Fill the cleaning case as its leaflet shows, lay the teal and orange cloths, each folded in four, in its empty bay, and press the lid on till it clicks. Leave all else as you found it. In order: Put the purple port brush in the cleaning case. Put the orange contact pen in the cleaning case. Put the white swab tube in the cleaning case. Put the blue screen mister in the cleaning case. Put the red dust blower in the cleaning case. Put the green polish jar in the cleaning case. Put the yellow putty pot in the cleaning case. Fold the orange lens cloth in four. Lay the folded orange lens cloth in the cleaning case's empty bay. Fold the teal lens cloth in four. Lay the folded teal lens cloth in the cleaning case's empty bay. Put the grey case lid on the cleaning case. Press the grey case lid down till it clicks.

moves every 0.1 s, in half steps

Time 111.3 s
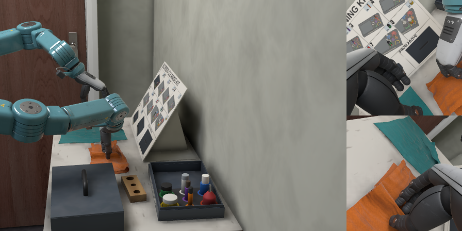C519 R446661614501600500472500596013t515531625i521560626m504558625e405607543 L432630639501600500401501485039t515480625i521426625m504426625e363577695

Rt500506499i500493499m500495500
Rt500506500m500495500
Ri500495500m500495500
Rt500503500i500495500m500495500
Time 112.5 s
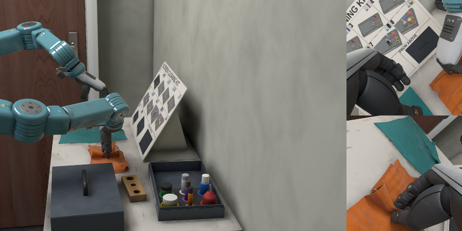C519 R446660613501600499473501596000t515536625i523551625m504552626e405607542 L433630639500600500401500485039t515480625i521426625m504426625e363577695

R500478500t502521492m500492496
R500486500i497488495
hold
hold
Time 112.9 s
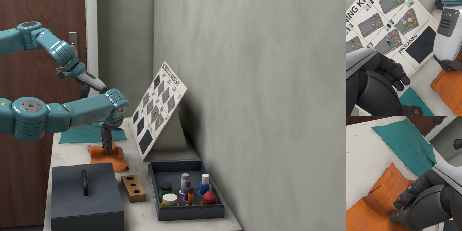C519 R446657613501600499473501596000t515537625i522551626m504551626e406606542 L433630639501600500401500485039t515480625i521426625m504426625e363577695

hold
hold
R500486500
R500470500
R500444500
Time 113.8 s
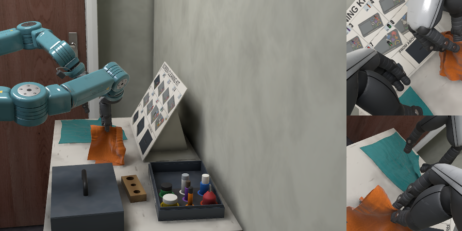C519 R446634613501600500473501596000t516537625i522551626m504551626e407595541 L433630639500600500401500485039t515480625i521426625m504426625e363577695

R500442500
R502434495
R502420487501502502500
R502432483500512500500
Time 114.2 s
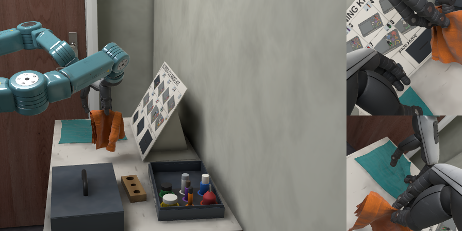C519 R447619612500600500474500597000t516537625i522551626m504551626e407587541 L433630639500600500401500485039t515480625i521426625m504426625e363577695

R504456482500522500500
R506476481500530500500e506490452
R505484484501536502500t502521492e506488449
R503490485501538502500e503492451
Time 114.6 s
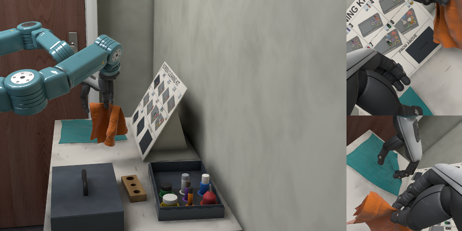C519 R448614608500600500497500600000t515537625i522551626m504550626e409584532 L433630639500600500401500485039t515480625i521426625m504426625e363577695

R505492484500536500500
R504494482500536500500
R506496481500536500500
R506498478500536500500
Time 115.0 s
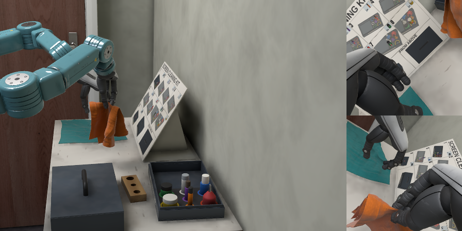C519 R449613604500600500524500597000t515537625i522551626m504550626e409583523 L433630639500600500401500485039t515480625i521426625m504426625e363576695

R506498478500538500500
R504500478500538500500
R505500479500536500500
R506500478500536500500
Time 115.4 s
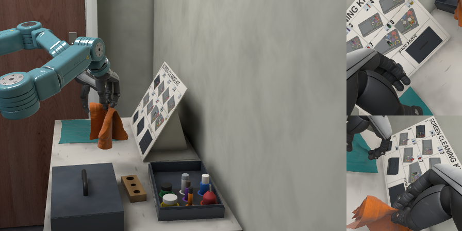C519 R450613599500600500549500587000t515537625i522551626m504550626e408582516 L433630639500600500401500485039t515480625i521426625m504426625e363576695

R506500478500538500500
R506500477500538500500e495484478
R506500477500536500500e495482482
R506500481500534500500
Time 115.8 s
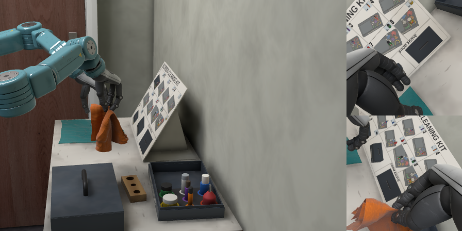C519 R451613595500600500571500571000t515537625i522551626m504550626e407579512 L433630639500600500401500485039t515480625i521426625m504426625e363577695

R505502484500532500500
R502512487500522500500
R502516492500510500500
R500512496
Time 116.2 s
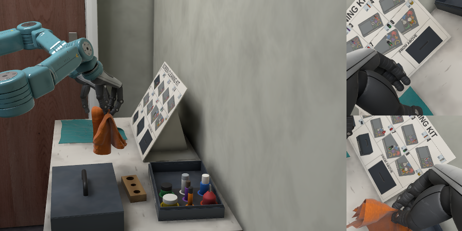C519 R452615592500600500580500560000t515537625i522551626m504550626e406578510 L433630639500600500401500485039t515480625i521426625m504426625e363577695

hold
R500500500
hold
B501500500
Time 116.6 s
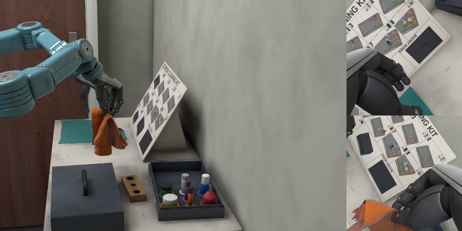C519 R452615592500600500580500561000t515537625i522551626m504550626e406579510 L433630639500600500401500485039t515480625i521426625m504426625e363577695

B508497500
R500500500500502500500 B522492501
B537487501
R508506498499500503500 B547483502
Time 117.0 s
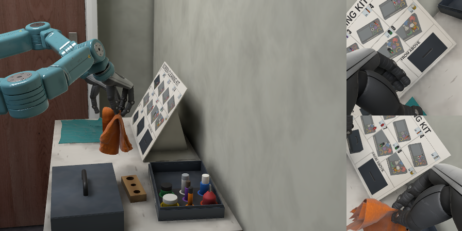C519 R463615591500600500580500560000t515537625i522551626m504550626e416579509 L444630638501600500401501485039t515480625i521426625m504426625e372577693

R504502500 B550482502
B547483502
R498498501 B538486501
B525491501
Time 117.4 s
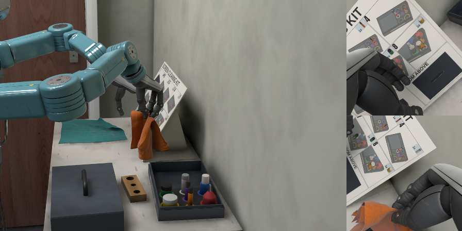C519 R483615589499600499579501561000t515537625i522551626m504550626e438579507 L463630636500600500401500485039t515480625i521426625m504426625e393577691

L496498500500500500500 B510497500
hold
hold
hold
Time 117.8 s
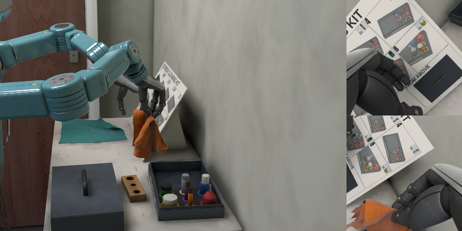C519 R484615589500600499579501561000t515537625i522551626m504550626e440579507 L465630636500600500401500484039t515480625i521426625m504426625e396577691

hold
hold
hold
hold
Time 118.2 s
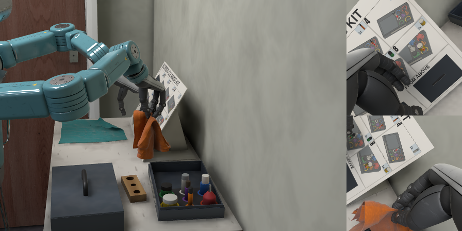C519 R485615589500600499579501561000t515537625i522551626m504550626e440579507 L465630636500600500401500485039t515480625i521426625m504426625e396577691

hold
R497490495500504500500
R493482483500510500500
R488486465500520500500
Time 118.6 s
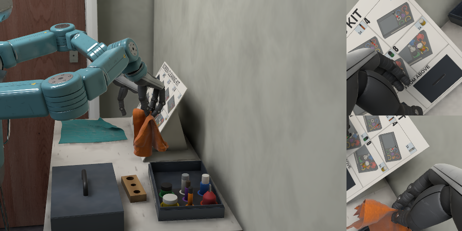C519 R484613587500600500582501557000t514537625i522551626m504550626e440578506 L465630636500600500401500484039t515480625i521426625m504426625e396577691

R481496449500530500500
R477500440500536500500
R476500438500538500500
R479508443500538500500
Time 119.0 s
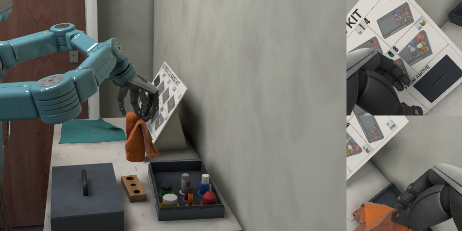C519 R479613574500600500594500533000t514537625i522550625m504550626e437577497 L465630636500600500401500485039t515480625i521426625m504426625e396577691

R482518450500536500500
R483538457500526500500e489508472
R487554464498516501500
R492554477498508501500
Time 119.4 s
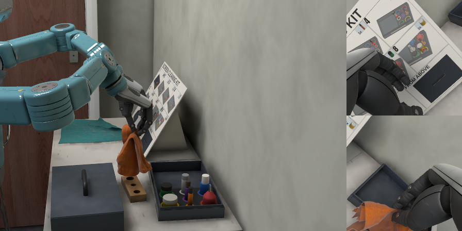C519 R476622565500600500599500516000t514537625i522550625m504550626e435579490 L465630636500600500401500485039t515480625i521426625m504426625e396577691

R497542490
R499524498
hold
hold
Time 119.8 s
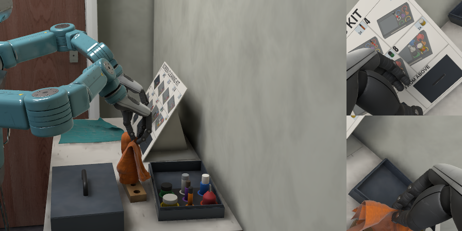C519 R476626565500600500599500516000t514537625i522550625m504550626e434582489 L465630636500600500401500484039t515480625i521426625m504426625e396577691

hold
hold
hold
R511512503499500507500
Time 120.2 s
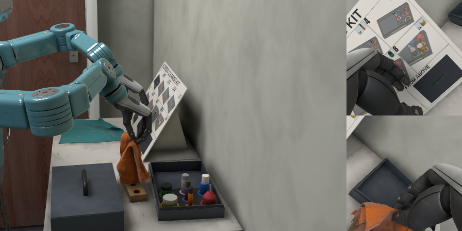C519 R476626565499600500599501516000t514537625i522550625m504550626e434582489 L465630636500600500401500484039t515480625i521426625m504426625e396577691

R523528506498500513500
R538542507498500517500
R548548508498500522500
R550550509497500520500
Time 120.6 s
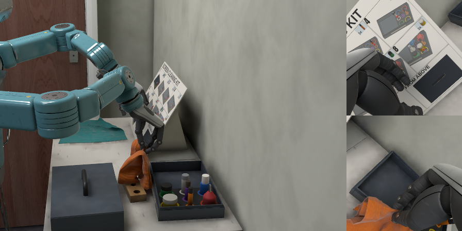C519 R484635566485599498598515516000t514537625i522550625m504550626e437585495 L465630636500600500401500484039t515480625i521426625m504426625e396577691

R553550510498500517500
R555548509497500515500e516516551
R558544510498500513500e514514556
R559540509
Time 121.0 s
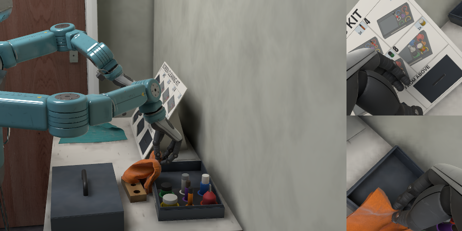C519 R495645569474597496595526516000t514537625i522550625m504550626e441589506 L465630636500600500401500484039t515480625i521426625m504426625e396577691

R561538508
R561534508
R562532510502500495500
R562532510502500487500
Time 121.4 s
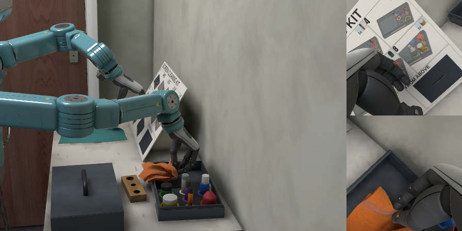C519 R508652571476597497596524516000t514537625i522550625m504550626e442594518 L465630636500600500401500484039t515480625i521426625m504426625e396577691

R559530509502502483500
R549524507502502483500
R535518506502500487500
R520508503
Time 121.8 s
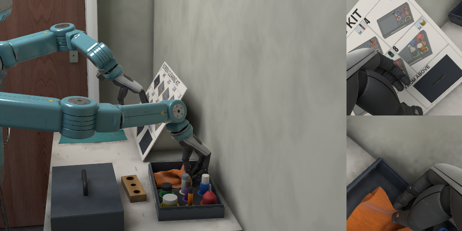C519 R518657572485599498598515516000t514537625i522550625m504550626e442598527 L465630636500600500401500484039t515480625i521426625m504426625e396577691

R507502501
R502500499499500498500
hold
hold
Rt502514495i498493497m501498498
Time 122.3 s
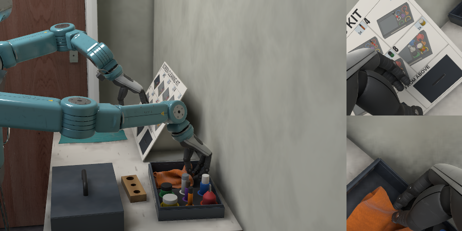C519 R518657572486599498598514516000t514537625i522550625m504550626e442598527 L465630636500600500401500485039t515480625i521426625m504426625e396577691

R498498501t501503498i499504499m500506499
R496498500t501495500i499511500m500511500
Rt501493500i500511500m500511500
R497494499t501492501i500510500m500509500
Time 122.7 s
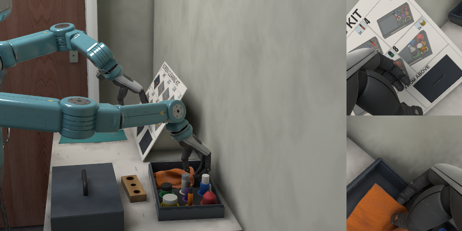C519 R517657572486599498598514516011t515533624i521561625m504558624e442598526 L465630636500600500401500485039t515480625i521426625m504426625e396577691

R497486499t500496500i500504500m500508501
R495476498t500499500i500501500m500507501
R493466499i500499500m500503501
R495474498m500499500
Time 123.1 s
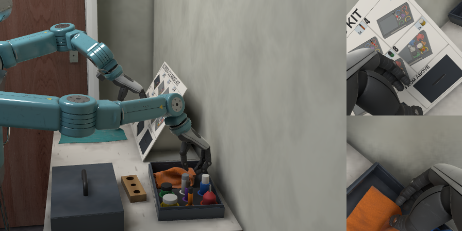C519 R516651572486599498598514516018t515531624i521563625m504566625e442595523 L465630636500600500401500484039t515480625i521426625m504426625e396577691

Rt500505499i500498499
R500500500t501512497i499494498m500496498
Rt500502500i500499500m500499500
Ri500501501m500498500
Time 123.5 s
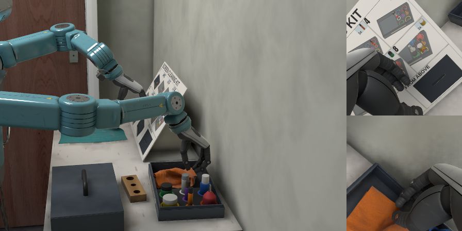C519 R516651572486599498598514516009t515537623i521560624m504563625e442595523 L465630636500600500401500484039t515480625i521426625m504426625e396577691

R498500496502500495500t499499502i500500502m500497501e501494481
R494502494502500487500i500497501m500496501
R490504490502500478500t500504500i500495500m500495500
R487506489505500472500t500505500i500493500m500495500
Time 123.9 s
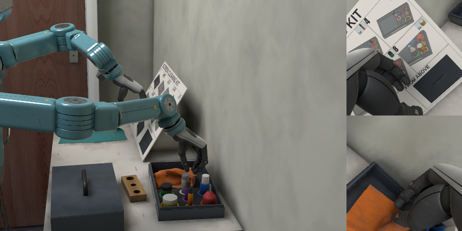C519 R515651570498600499599502516005t515538625i521557626m504558625e442594516 L465630636500600500401500485039t515480625i521426625m504426625e396577691

R486506487506500469500t500505500i500494500m500494500
R486506487504500470500t500505500i500494500m500495500
R489504492504500478500t500506500i500493499m500494500
R493506495504500486500i500493498m500494499
